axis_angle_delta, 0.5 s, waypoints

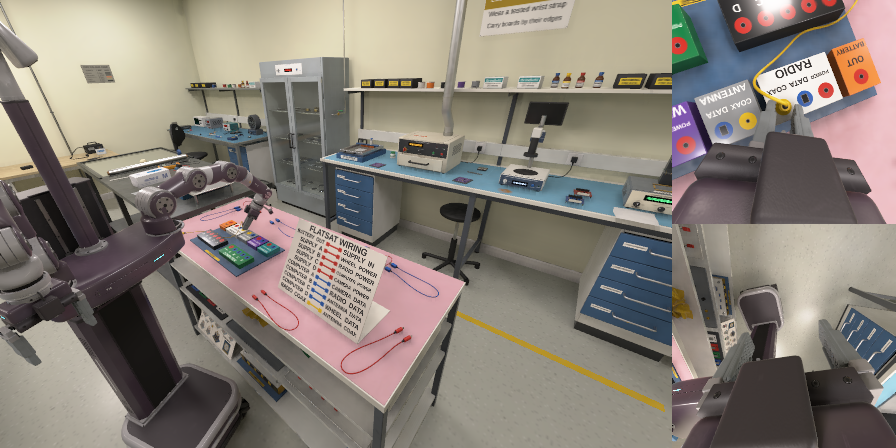R 309 -272 298, 0 0 -100, 0 -100 0, 94. L 48 629 54, -46 -37 -81, -61 79 -1, 24. Base. Camera 1013 -444 773, -33 82 -47, 93 36 -3

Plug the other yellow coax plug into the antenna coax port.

right position: 0.0 0.0 0.0; rotation: 1.00 -0.05 -0.02 0.1
left position: 3.5 3.1 7.8; rotation: 0.24 0.54 0.81 4.1
base: 0.0 0.0 0.0
